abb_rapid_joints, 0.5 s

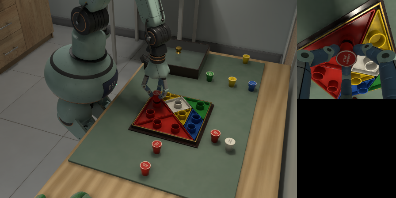R joints 18 14 133 6 24 -55, 306 -111 83, 0 -1 -100, 86 51 0, 28, tips 0 -21 146, 18 10 147, -20 11 147. Torso joints 239. Base. Camera 675 -1141 857, -29 75 -59, 93 37 0
MoveAbsJ [18.4,13.6,133.0,6.4,24.3,-54.6], vmax, fine, tool0;
g_MoveTo 27.5;
Set_thumb [0.0,-21.4,146.4];
Set_index [18.2,10.3,146.7];
Set_middle [-20.0,11.3,146.5];
Set_torso [239.4];
Set_base [0.0,0.0,0.0];

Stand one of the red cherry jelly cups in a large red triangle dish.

MoveAbsJ [18.1,16.8,134.0,7.6,19.5,-55.6], vmax, fine, tool0;
g_MoveTo 13.0;
Set_thumb [0.0,-15.9,144.2];
Set_index [9.2,5.9,142.6];
Set_middle [-11.6,6.9,143.4];
